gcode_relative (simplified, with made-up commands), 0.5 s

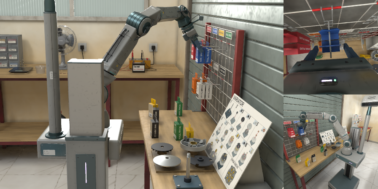R 447 -530 427, 4 -51 -86, -100 -8 0, 86. Base. Camera -1588 -234 674, 97 1 -24, 1 -100 1

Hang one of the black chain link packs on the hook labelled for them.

G91 G1 X-11.6 Y49.1 Z-3.7 A-3.7 B1.2 C7.1 S86.1
